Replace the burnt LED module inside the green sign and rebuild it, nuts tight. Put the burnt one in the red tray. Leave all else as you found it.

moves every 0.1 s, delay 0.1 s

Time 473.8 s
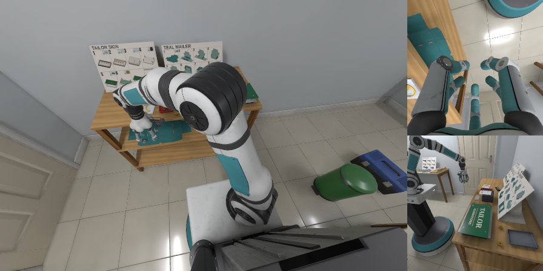C555 R429644355500600500416500447046t500469646i529491646m518525647r482525647l471490646e502539296 E489555

B555460500
B553462500
B551464500
B547466500
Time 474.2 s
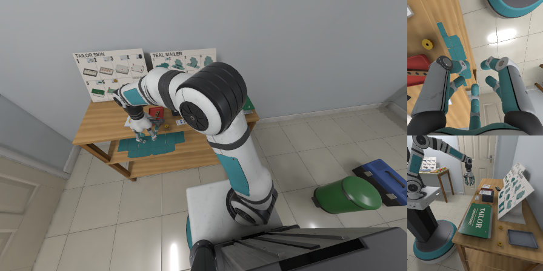C555 R429644355500600500416500447046t500469646i529491646m518525647r482525647l471490646e504539299 E489555

B543469500
B538473499
B532478499
B525482500
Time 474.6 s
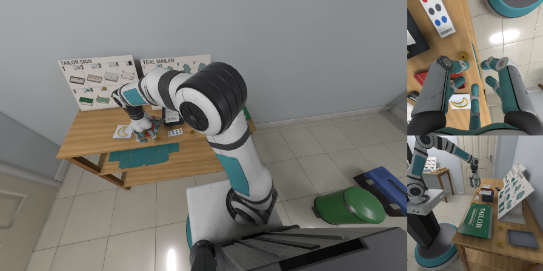C555 R429644354500600500416500447046t500469646i529491646m518525647r482525647l471490646e503539299 E489555

B518487500
B512491500
hold
hold
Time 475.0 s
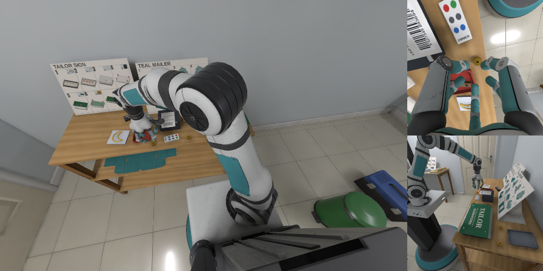C555 R429644354500600500416500446046t500469646i529491646m518525647r482525647l471490646e503539299 E489555

hold
hold
hold
hold
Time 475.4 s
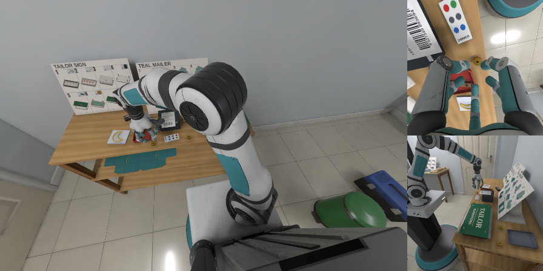C555 R429644355500600500416500446046t500469646i529491646m518525647r482525647l471490646e504539300 E489555

hold
R501503499
R502509498
R503516497
R503520497
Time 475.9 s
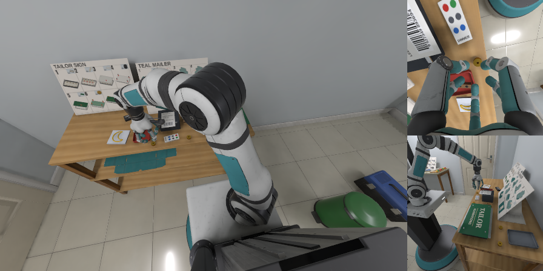C555 R429646355500600500416500447046t500469646i529491646m518525647r482525647l471490646e503539300 E489555

R503517498
R502511498
R502505499
R501501499
